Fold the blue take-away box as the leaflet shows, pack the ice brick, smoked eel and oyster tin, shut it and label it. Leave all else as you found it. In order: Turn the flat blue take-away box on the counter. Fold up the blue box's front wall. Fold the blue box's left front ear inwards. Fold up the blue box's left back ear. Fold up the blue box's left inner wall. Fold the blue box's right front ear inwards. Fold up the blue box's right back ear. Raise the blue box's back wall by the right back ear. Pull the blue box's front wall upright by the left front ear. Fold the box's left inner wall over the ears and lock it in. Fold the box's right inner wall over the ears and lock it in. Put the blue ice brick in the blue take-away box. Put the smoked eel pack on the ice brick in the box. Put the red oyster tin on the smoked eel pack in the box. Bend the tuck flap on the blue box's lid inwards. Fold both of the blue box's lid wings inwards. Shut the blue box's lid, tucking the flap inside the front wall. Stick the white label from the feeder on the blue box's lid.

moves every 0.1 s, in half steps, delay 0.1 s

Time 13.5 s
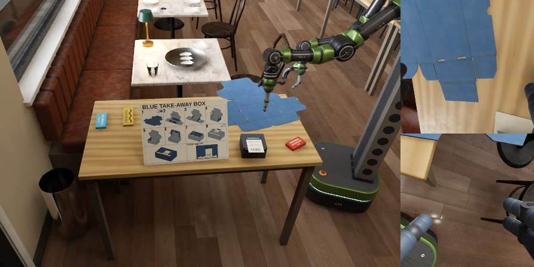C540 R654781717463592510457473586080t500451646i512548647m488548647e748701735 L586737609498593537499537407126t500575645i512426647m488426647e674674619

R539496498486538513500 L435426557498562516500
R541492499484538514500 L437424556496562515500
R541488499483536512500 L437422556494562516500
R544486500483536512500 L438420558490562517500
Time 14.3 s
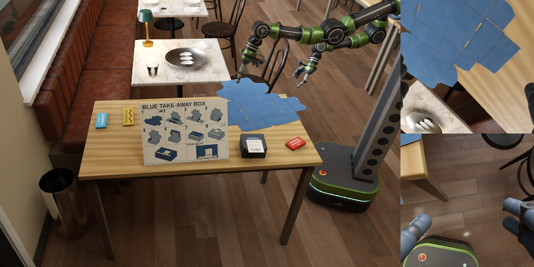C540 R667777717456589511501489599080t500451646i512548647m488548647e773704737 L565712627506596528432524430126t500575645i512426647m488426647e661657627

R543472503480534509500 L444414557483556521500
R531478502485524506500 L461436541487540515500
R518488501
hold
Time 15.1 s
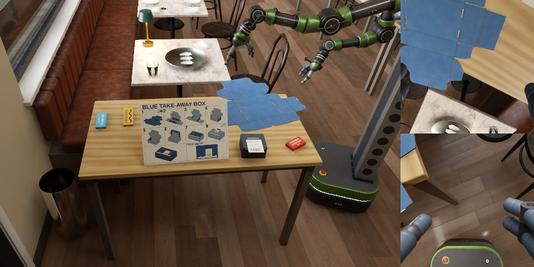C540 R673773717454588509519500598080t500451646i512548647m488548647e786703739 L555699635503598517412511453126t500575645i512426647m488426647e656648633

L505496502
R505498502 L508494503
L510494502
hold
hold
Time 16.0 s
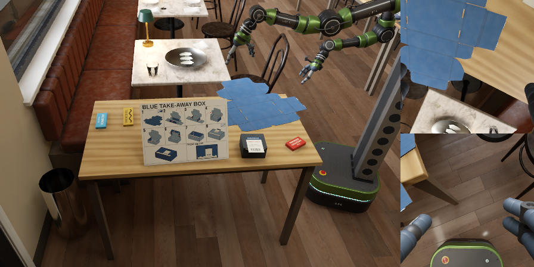C540 R673773717454588509519500598080t500451646i512548647m488548647e786703739 L556699635502598518413511453126t500575645i512426647m488426647e657649633

B519501529
B529502544
L493506499502500499500 B537503556
B544505565
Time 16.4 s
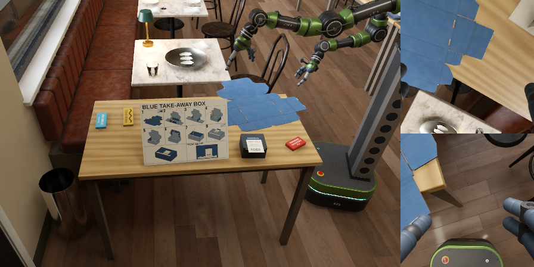C540 R662773708453588504510500600080t500451646i512548647m488548647e774703741 L554698616500598518418510444126t500575645i512426647m488426647e654648625

B548506571
B549506574
B547505573
B544505568
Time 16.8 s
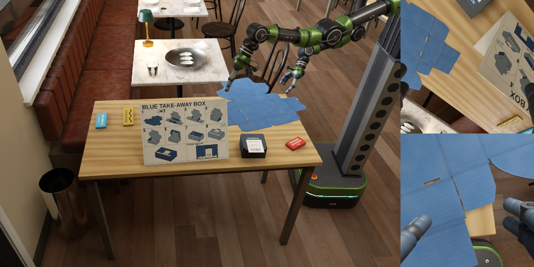C540 R637773686453588495489500599080t500451646i512548647m488548647e742703741 L550699573497598518431511429126t500575645i512426647m488426647e648649603

B539504560
B531503549
B522502536
B513501520
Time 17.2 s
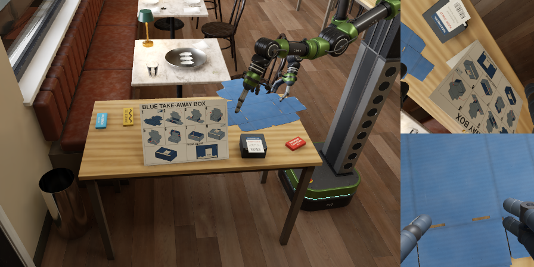C540 R622773665455588487472500596080t500451646i512548647m488548647e715703737 L555699539494598518444511418126t500575645i512426647m488426647e647650584

L508492508
hold
hold
hold
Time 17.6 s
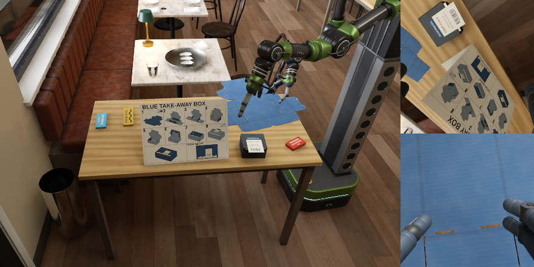C540 R622773662455588486470500595080t500451646i512548647m488548647e710703736 L557699535493598517445511417126t500575645i512426647m488426647e647650580

hold
hold
hold
hold
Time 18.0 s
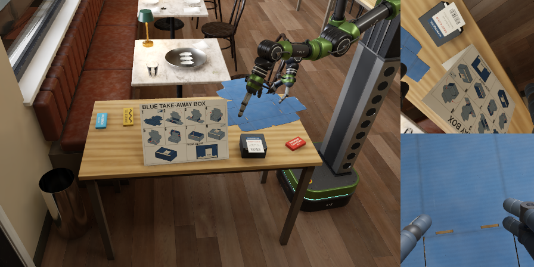C540 R621773662455588486470500595080t500451646i512548647m488548647e710703735 L557699535494598517445511417126t500575645i512426647m488426647e647649580

hold
L516528541500488504500t500497500i500504500m500504500
L527564576501478508500t500488500i500512500m500512500
L535594605503470512500t500488500i500512500m500512500
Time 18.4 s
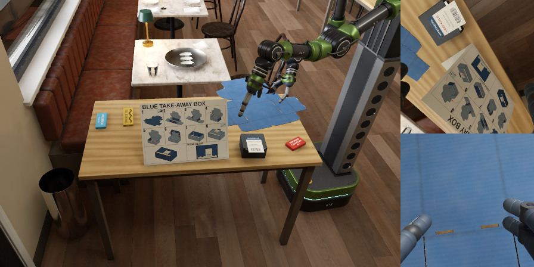C540 R621773662455588486470500595080t500451646i512548647m488548647e710703735 L557701538492598517448510415126t500573646i512429647m488429647e647651581

L538600612502466514500t500489500i500511500m500511500
L539600614502466514500t500489500i500511500m500511500
L539602614499466513500t500489500i500511500m500511500
L539600614499466513500t500489500i500510500m500510500
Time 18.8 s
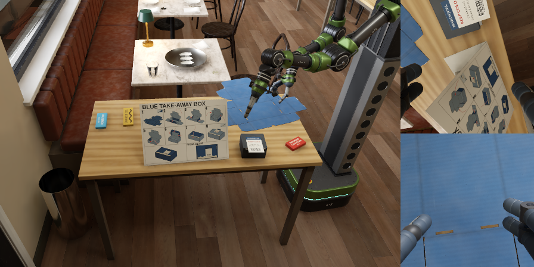C540 R621773662455588486470500595080t500451646i512548647m488548647e710703735 L563718556481597516464508407097t500558646i512444647m488444647e658673593

L537602615499466513500i500505500m500505500
L536602613499466513500t500499500
L536602613499466513500t500494500i500505500m500505500
L536602613497466514500t500485499i500512500m500512500
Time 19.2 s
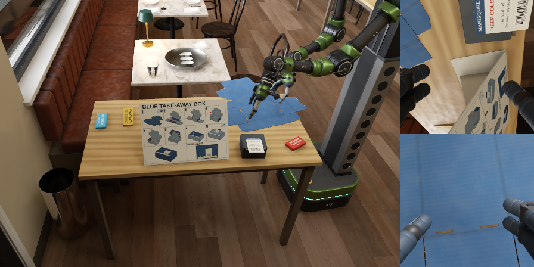C540 R621773662455588486470500595080t500451646i512548647m488548647e710703735 L569735574471595510483505402082t500550646i512451647m488451647e670687606

L536602613497466514500t500497500i500502500m500502500
L536600613497464514500t500505500i500497500m500497500
L536600613497464512500
L536602613495464513500
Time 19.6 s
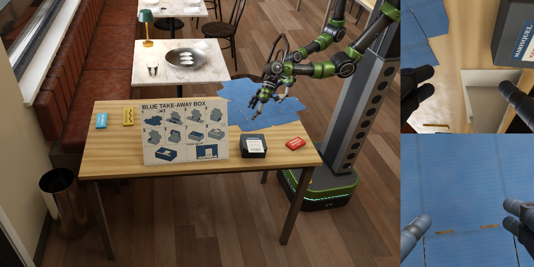C540 R621773662455588486470500595080t500451646i512548647m488548647e710703735 L575752593462593502502503400075t500546646i512454647m488454647e681694615

L536602613495466513500
L536602613492466512500
L534596607494468511500
L525566576495476509500
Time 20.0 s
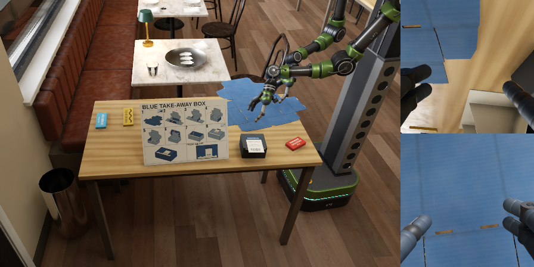C540 R621773662455588486470500595080t500451646i512548647m488548647e710703735 L581769611457590491522500402080t500549646i512452647m488452647e684696623

L513534540
L507510512
hold
hold
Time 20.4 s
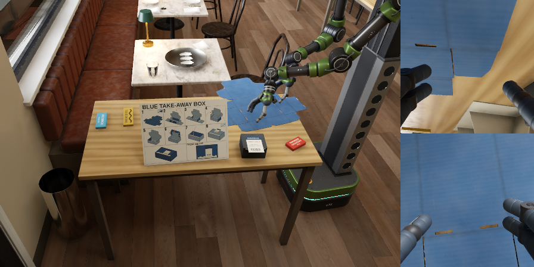C540 R621773663455588486470500595080t500451646i512548647m488548647e710703735 L583776618455588485530500405080t500549646i512452647m488452647e682694628

hold
hold
hold
L499500498
hold
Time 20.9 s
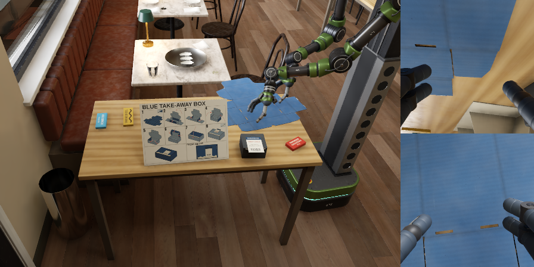C540 R621773663455588486470500595080t500451646i512548647m488548647e710703735 L583776618455588486530500405080t500549646i512452647m488452647e682694628

hold
hold
R501526502 L500520500
R499552503 L500542500
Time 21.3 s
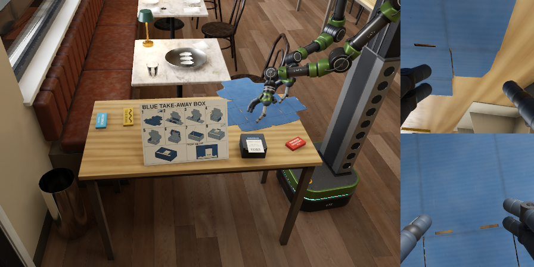C540 R621773662455588486470500595080t500451646i512548647m488548647e710703735 L583776618455588486530500405080t500549646i512452647m488452647e681694628

R497574503 L500560500
R497576503 L500564500
R498566505 L501556502
R499550503 L503544501
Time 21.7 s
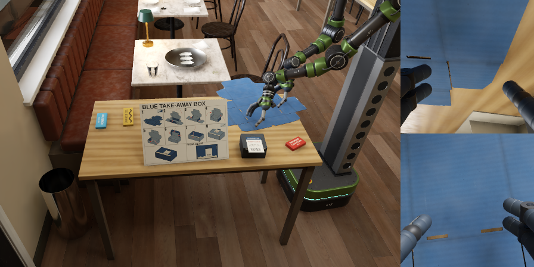C540 R621783663455588486470500595080t500451646i512548647m488548647e707704733 L582784618455588486530500405080t500549646i512452647m488452647e675690629

R503530501 L504526500
R501516502 L510516498
R492514512 L522514490i500498501
R480514524 L534514483
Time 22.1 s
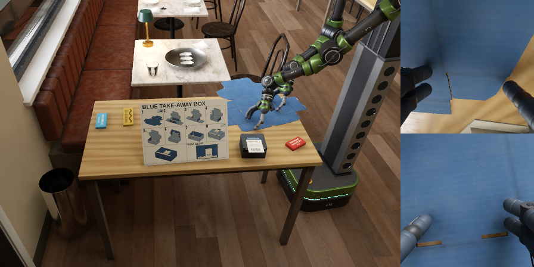C540 R620788663454588487470499595081t500451646i512548647m488549646e705704732 L581788618454588487530502405079t500549646i512454646m488452647e668685630

R468512532 L548512481i500498501
R460512533 L557512480
R455512533m500509503 L561510484i500505502
R453510532m500513503 L561510489i500508502
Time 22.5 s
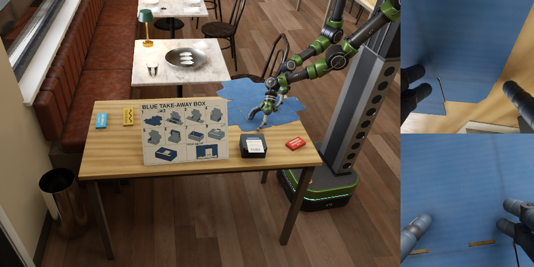C540 R616789667454588488471498596076t500451646i512548647m488539645e704704730 L586789616453588488530503405084t500549646i512445646m488452647e677692628

R452512530m500517503 L560510493i500511502
R451510528m500519502 L559510496i500512502
R451510523m500520502 L559512500i500514502
R450512520m500521501 L560512502i500515501
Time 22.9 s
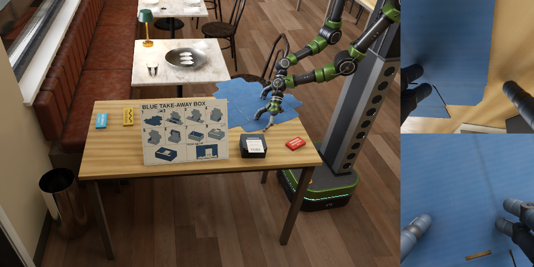C540 R609789672455588487471499596076t500451646i512548647m488539646e700704728 L595789615453588488531503405084t500549646i512444646m488452647e689698626

R450512515m500521500 L561510506i500516501
R452512510m500521500 L560510507i500518501
R466512508m500521500 L545510504i500520500
Rm500520499 Li500521500
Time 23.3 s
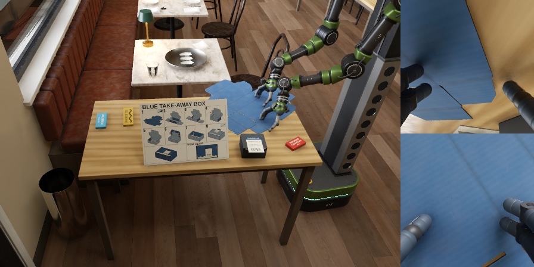C540 R601788674454588488471498596079t500451646i512548647m488545647e694704726 L603789616453587488530503405084t500549646i512444647m488452647e699701625

R493512505m500520499 Li500522500
R495512504m500520498 Li500521500
Rm500521498
Li500519500
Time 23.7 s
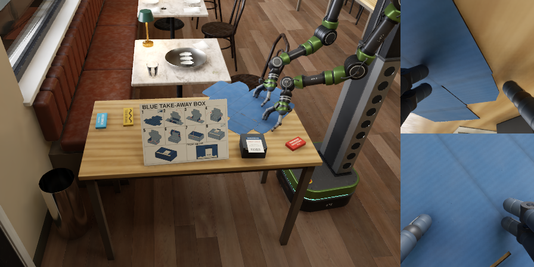C540 R599788674455588488471498596079t500451646i512548647m488546647e693704725 L605789617453588488530503405081t500549646i512451646m488452647e701702624

R495504504m500521498 L508504494
R495488504 L508490494i500518500
R503482507m500522498 L497482477
R519482514m500517497 L476482450i500508500
R537488514m500491501 L460486424i500492501
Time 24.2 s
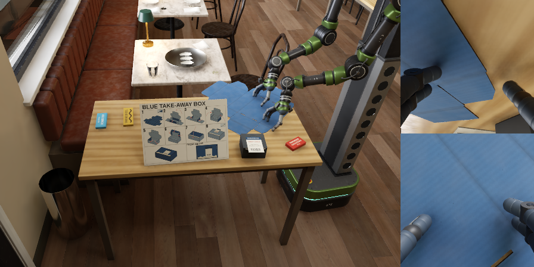C540 R598787674455588487471499596088t500451646i512548647m488562646e693704726 L606788615455588487530501405073t500549646i512466646m488452647e703702624

R547494517m500484502 L453492407i500486501
R541506513m500484502 L459506417i500486500
R526524508m500491500 L474524446
R511532504 L490532476
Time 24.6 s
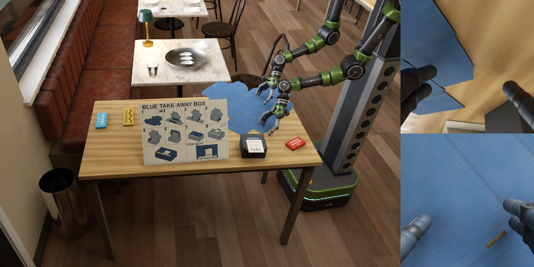C540 R604786677455588486470500596083t500451646i512548647m488553647e700704728 L598786602455588486530500405078t500549646i512456647m488452647e696700622

R503526501 L498524495i500498500
R496518502 L515518500
R484516503m500498502 L535516500
R469516503m500498502 L555516502
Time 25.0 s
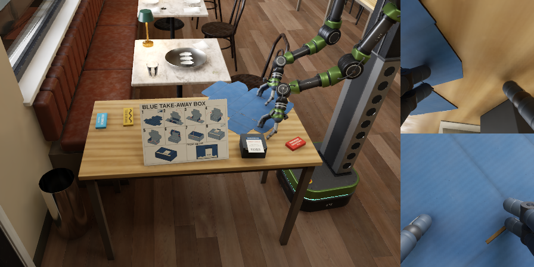C540 R605789677454588487470498596081t500451646i512548647m488549645e699704728 L597789599454588487530502405080t500549646i512452645m488452647e693699621

R457514501 L570516504
R454514499m500499503 L575516506i500502502
R455514496 L575516511i500503502
R456514493 L574516514
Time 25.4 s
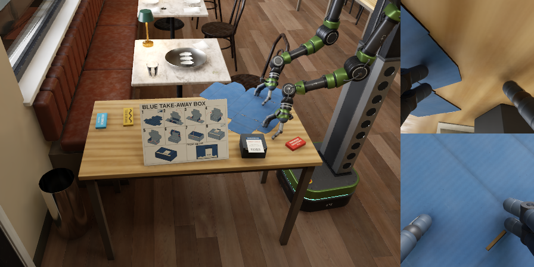C540 R600789678454588489471497596081t500451646i512548647m488549645e695704726 L605789600453587487530503405082t500549646i512449646m488452647e703702621

R457514491 L573516516i500505502
R457514486m500495503 L572516519
R457514482m500494503 L571516521i500506502
R458514479m500492503 L569518522i500507501
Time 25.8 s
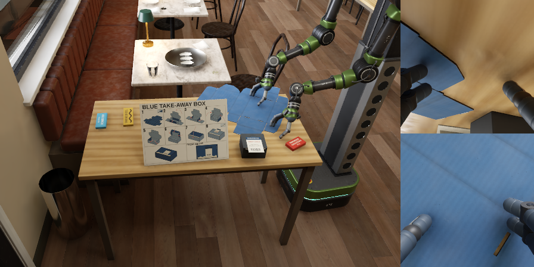C540 R593789677454588489471497596083t500451646i512548647m488552646e688703724 L615789602453587488531503405082t500549646i512448647m488452647e714704620

R459514476 L568518525i500507501
R460514474m500489503 L567518528i500508501
R462514469m500487502 L565518528i500508501
R465514465m500485502 L563518529i500508501
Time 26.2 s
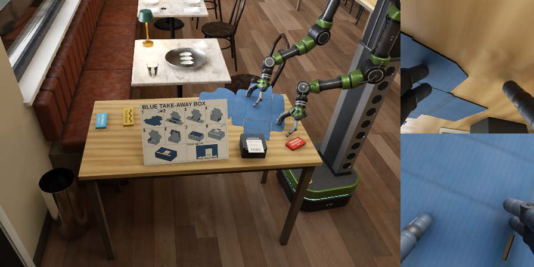C540 R587789673454588489472497596084t500451646i512548647m488555647e681702721 L625789606453587488531503405081t500549646i512450647m488452647e723704620

R467514460m500484502 L561518530i500508501
R473514464m500483501 L551518526
Rm500481501 L535518515
Rm500480501
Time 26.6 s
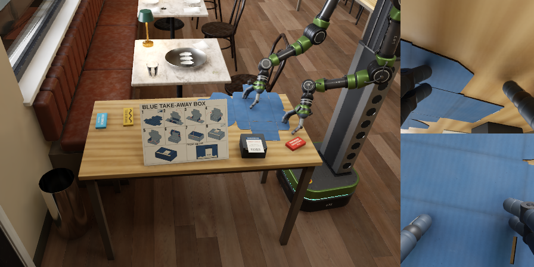C540 R581789668454588489472497596084t500451646i512548647m488555647e673700718 L633789611453587488531503405079t500549646i512454646m488452647e731704618

Rm500480501 Li500502502
hold
Rm500479501 Li500501502
R502514495m500478500 L508518499i500500502
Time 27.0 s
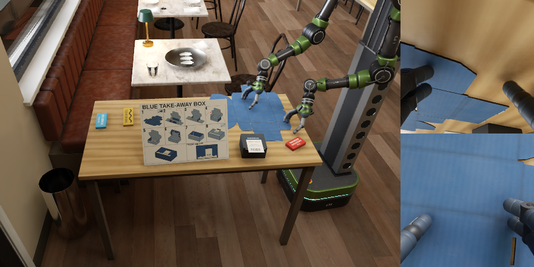C540 R580789667454588489471497596083t500451646i512548647m488553646e672699717 L635789612453587488531503405078t500549646i512455646m488452647e732704618

R500514491m500477500 L515518504i500499502
R499514487 L523518512
R497514484m500476500 L530518518i500498502
R496514482m500476500 L535518520i500496502
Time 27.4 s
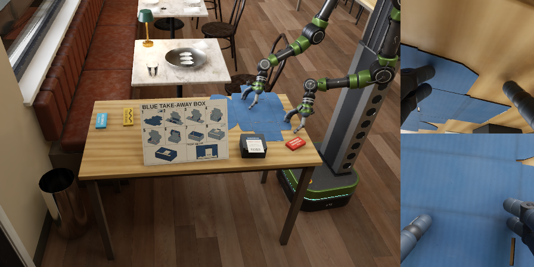C540 R579789666453588489471497596082t500451646i512548647m488551646e671699717 L636789613453587488530503405078t500549646i512457646m488452647e733704618

R499514483m500477500 L535518520i500494502
R500514485m500478500 L533518520i500491502
L526520515i500490502
Rm500481500 Li500488502
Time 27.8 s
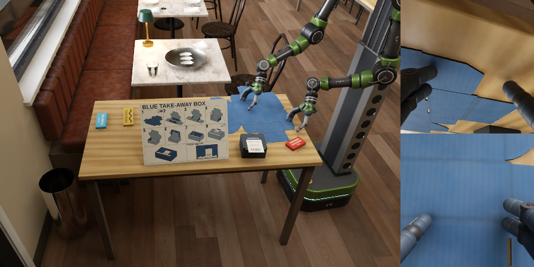C540 R578788664453588489471497596079t500451646i512548647m488545646e669698716 L641788616453587488531503405077t500549646i512459647m488452647e735703616

Rm500483500 Li500487501
Li500485501
Rm500484501 Li500483501
Li500481500
R507506497494498496500m500485501 L510500509i500480500
R505490498496496495500 L507464521495500493500i500479500
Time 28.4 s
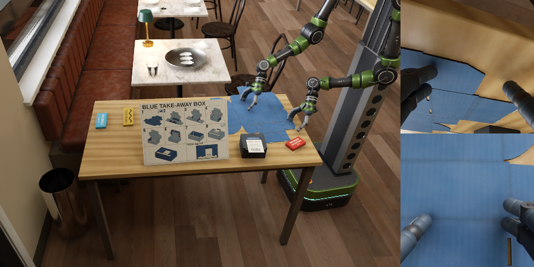C540 R578788664453588489471497596079t500451646i512548647m488545647e669698715 L641788617453587488531503405077t500549646i512458647m488452647e736703615

R505478498498488495500t500507496i500492494m500495500 L499440538507488495500t500493496i500505489m500508494
R502470499502480495500t500511491i500489490m500502500 L488434551523468497500t500489490i500508499m500511489
R501466502509474496500t500512487i500487486m500509499 L489452559539452498500t500487487i500511499m500513486
R502466504512470497500t500512487i500490488 L491470565547442497500t500488488i500510492m500510489
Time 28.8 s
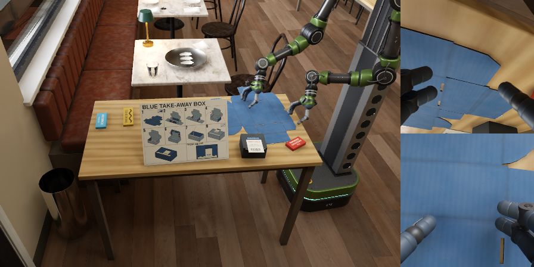C540 R578785663457589486464497593063t500459640i512538640m488541647e669699716 L641781623457589489540508409065t500541640i512454644m488462639e736703615

R504468505514470496500t500505500i500497501m500493496 L489478566551438497500t500495493i500515486m500504493
R502470505515468494500t500501498i500499497m500497496 L488482567551436497500t500496496i500512487m500503497
R501472508515468494500t500502497i500498498m500490486 L486486567551436497500t500496497i500500502m500503498
R500474511515468495500t500502495i500498496m500491487 L488488568553436496500t500499499i500501498m500501500
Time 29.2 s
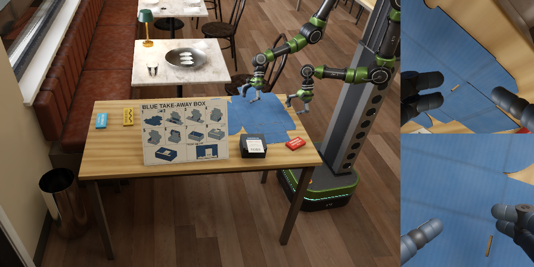C540 R579780664462591486448491585052t500466634i512532633m488539643e667698716 L639777634460592500569530434046t500532630i512469632m488469630e730704617

R503476516515468495500t500501499i500500499m500495495 L488488568554436498500
R502476519515468495500t500509495i500493497m500496501 L488486568554436498500
R503476521515468495500t500501499i500500499m500499497 L488486568554436498500
R504478520515470495500t500504498i500497499m500497495 L488488568553436496500
